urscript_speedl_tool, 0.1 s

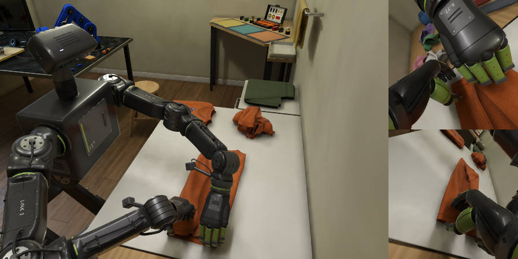R -70 734 566, 1 100 4, 34 -5 94, 44, tips 15 17 125, 21 76 125, 4 77 126, -12 76 121, -27 79 109. L 31 734 535, 0 100 2, 33 -2 94, 44, tips 15 -17 124, 21 -76 125, 4 -76 125, -13 -76 121, -27 -79 109. Base. Camera 776, -1 56 83, 100 2 0

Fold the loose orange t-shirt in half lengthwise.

speedl(in_tool([-0.004, 0.000, 0.034, -0.05, 0.02, 0.00]), a=5) # right
rq_move(139) # right
set_thumb([0.000, 0.000, 0.000]) # right
set_index([0.000, 0.000, 0.000]) # right
set_middle([0.000, 0.000, 0.000]) # right
set_ring([0.000, 0.000, 0.000]) # right
set_little([0.000, 0.000, 0.000]) # right
speedl(in_tool([-0.005, 0.000, 0.032, 0.00, 0.00, 0.00]), a=5) # left
rq_move(137) # left
set_thumb([0.000, 0.000, 0.000]) # left
set_index([0.000, 0.000, 0.000]) # left
set_middle([0.000, 0.000, 0.000]) # left
set_ring([0.000, 0.000, 0.000]) # left
set_little([0.000, 0.000, 0.000]) # left
set_base([0.000, 0.000, 0.00])
